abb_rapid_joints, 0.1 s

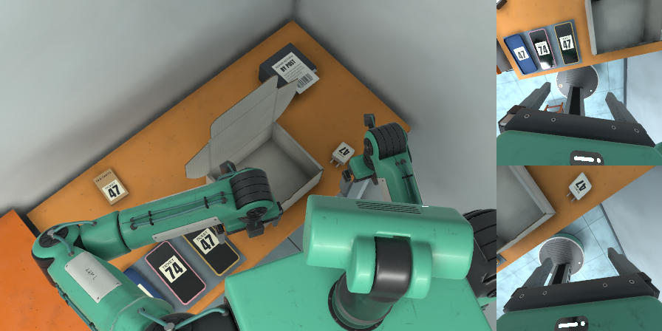R joints -5 6 3 119 6 -114 0, 405 -294 167, 0 0 -100, 0 -100 0, 110. L joints 52 25 -81 127 57 -104 96, 346 36 280, 0 0 -100, 0 -100 0, 110. Torso joints 930. Base. Camera -76 240 1629, 38 -17 -91, -34 -94 4
T_ROB_R: MoveAbsJ [-4.8,5.7,3.4,118.9,6.5,-114.2,-0.3], vmax, fine, tool0;
T_ROB_R: g_MoveTo 110.0;
T_ROB_L: MoveAbsJ [51.8,24.5,-81.2,127.4,57.1,-103.7,96.1], vmax, fine, tool0;
T_ROB_L: g_MoveTo 110.0;
Set_torso [930.5];
Set_base [0.0,0.0,0.0];

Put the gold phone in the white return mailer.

T_ROB_R: MoveAbsJ [-4.8,5.6,3.4,118.9,6.4,-114.3,-0.2], vmax, fine, tool0;
T_ROB_L: MoveAbsJ [53.1,25.7,-83.5,126.5,57.0,-100.7,96.7], vmax, fine, tool0;
T_ROB_L: g_MoveTo 92.0;
Set_base [0.0,-0.3,0.0];
